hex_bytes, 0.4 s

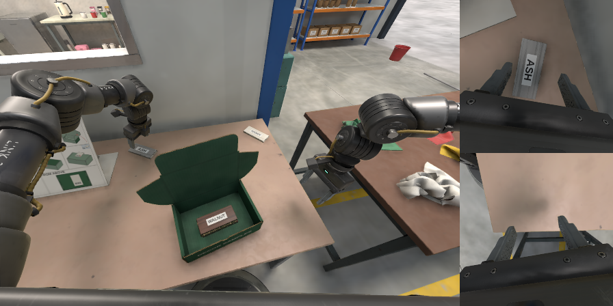R 272 490 271, -19 98 -9, -39 1 92, 72. L -423 533 559, -38 91 15, 37 0 93, 80. Base. Head 1 48. Camera 607, 0 75 66, 100 0 0

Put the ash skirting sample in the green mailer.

8008008008008008005857AC7D08B580080080045B7FC800800800800
